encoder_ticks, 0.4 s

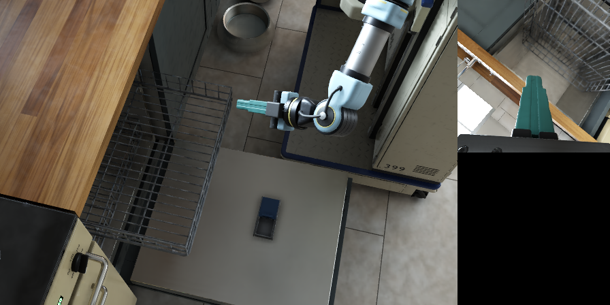R joints -4 38 -15 94 -53 72 87, 665 -393 900, -26 -83 -50, 83 8 -56, 0. Torso joints 513. Camera 1310 -268 1934, -44 -11 -89, -24 97 0
2003,2485,1880,3114,1442,2870,3040,0,513

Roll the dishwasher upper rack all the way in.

2007,2481,1884,3114,1439,2873,3038,0,501
